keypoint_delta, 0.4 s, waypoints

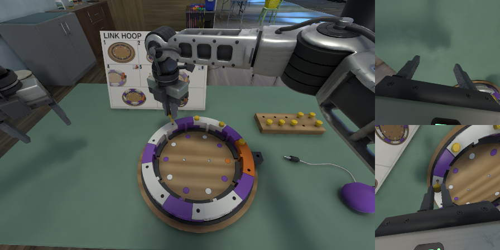R -55 317 349, 0 100 0, 83 0 -55, 17. L -381 286 252, 0 100 0, 74 0 67, 83. Base. Head 2 47. Camera 416, 0 73 68, 100 0 0

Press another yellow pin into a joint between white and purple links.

R501513501515500491487500510 L500500500 B500500500 E500500
